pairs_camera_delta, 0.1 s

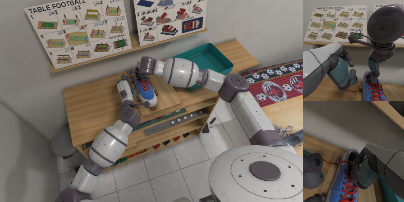R -58 -152 1213, -1 54 84, -14 -83 54, 0, tips 24 49 133, 28 64 135, 9 56 79. L -120 -107 1095, 15 -39 91, 59 77 23, 1, tips 24 -42 133, 27 -74 135, 8 -54 93. Base. Camera 1826, 0 -54 -84

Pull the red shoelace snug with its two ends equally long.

R: position x=-3 y=-4 z=-7 rotation rx=+0.1 ry=+0.0 rz=-0.1 thumb thumb_x=+1 thumb_y=+9 thumb_z=-4 index index_x=+1 index_y=-8 index_z=-4 middle middle_x=+0 middle_y=+0 middle_z=+0 | L: position x=+0 y=+0 z=+0 grip=+1 thumb thumb_x=+0 thumb_y=+0 thumb_z=+0 index index_x=+0 index_y=+0 index_z=+0 middle middle_x=+0 middle_y=+0 middle_z=+0 | base forward=+0 left=+0 turn_left=+0.0
